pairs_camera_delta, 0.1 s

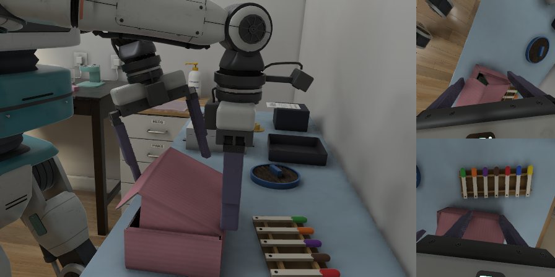R 36 102 547, -4 95 31, -12 30 -95, 80. L -67 49 681, 26 93 26, 87 -34 36, 128. Base. Camera 344, 5 -95 -31

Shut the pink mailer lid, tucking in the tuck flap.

R: position x=-4 y=+8 z=+3 rotation rx=+0.0 ry=-0.6 rz=+0.5 | L: position x=+12 y=-12 z=-8 rotation rx=+0.5 ry=+1.6 rz=-1.6 | base forward=+0 left=+0 turn_left=+0.0
